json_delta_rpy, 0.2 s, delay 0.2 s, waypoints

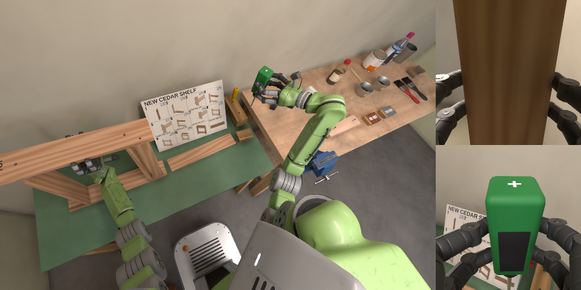R 554 -368 488, 86 38 -33, 42 -91 4, 34, tips 19 -21 144, 18 29 147, -18 28 147, -18 -22 143. L 561 286 424, 0 -8 100, 100 1 0, 82, tips 18 48 146, 18 -50 146, -18 -50 147, -18 48 146. Base. Camera 175 56 1035, 35 -27 -90, -41 -90 11

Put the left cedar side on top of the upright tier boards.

{"right": {"position": {"x": -0.5, "y": 0.0, "z": 0.8}, "grip": 0.16, "thumb": {"thumb_x": -0.3, "thumb_y": 38.8, "thumb_z": -22.0}, "index": {"index_x": -1.0, "index_y": -58.0, "index_z": -38.0}, "middle": {"middle_x": -1.0, "middle_y": -57.0, "middle_z": -36.0}, "ring": {"ring_x": -1.0, "ring_y": 51.0, "ring_z": -40.0}}, "left": {"position": {"x": -2.5, "y": -0.2, "z": -3.1}, "rotation": {"roll": -0.2, "pitch": 0.3, "yaw": -0.1}, "grip": 0.53, "thumb": {"thumb_x": 0.0, "thumb_y": -35.4, "thumb_z": -6.8}, "index": {"index_x": 0.0, "index_y": 53.8, "index_z": -14.1}, "middle": {"middle_x": 0.0, "middle_y": 51.9, "middle_z": -13.1}, "ring": {"ring_x": 0.0, "ring_y": -52.5, "ring_z": -14.9}}, "base": {"forward": 0.2, "left": 0.3, "turn_left": 0.0}}
